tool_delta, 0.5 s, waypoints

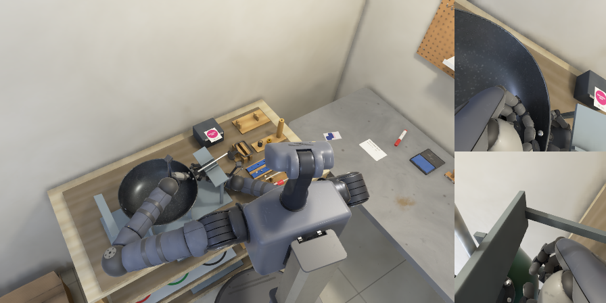R -127 1330 928, -73 -42 -54, -61 4 80, 4, tips 18 33 106, 18 61 107, 7 44 74, -10 41 65, -22 40 59. L -147 1294 900, 64 54 54, 76 -49 -41, 0, tips 17 -39 106, 19 -51 107, 7 -44 68, -10 -41 61, -22 -40 55. Base. Camera 1478, 1 78 62, 100 -2 0

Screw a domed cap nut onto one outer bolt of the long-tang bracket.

R521498520518502498499t500499500i500500500m500500499r500499501l501500500 L500500500t501499499i500502499m500500501r500500501l500500500 B500500500
